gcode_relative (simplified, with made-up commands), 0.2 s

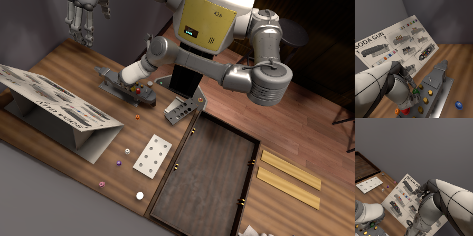R 514 -258 374, 0 0 -100, 100 0 0, 104, tips 9 -10 133, 25 112 135, 7 113 135, -11 113 131. L 488 -193 117, -13 -17 -98, -81 59 1, 7, tips 16 -36 133, 17 -70 135, 7 -49 68, -11 -47 60. Base. Camera 882 40 766, -46 1 -89, -34 92 19

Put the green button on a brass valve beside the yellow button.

T2 G91 G1 X11.0 Y3.8 Z22.6 A0.6 B-0.5 C1.2 S21.5
T2 M100 (thumb) -1.5 5.9 0.7
T2 M100 (index) -1.1 -6.1 -0.1
T2 M100 (middle) -1.0 0.2 4.9
T2 M100 (ring) 0.0 2.3 5.8
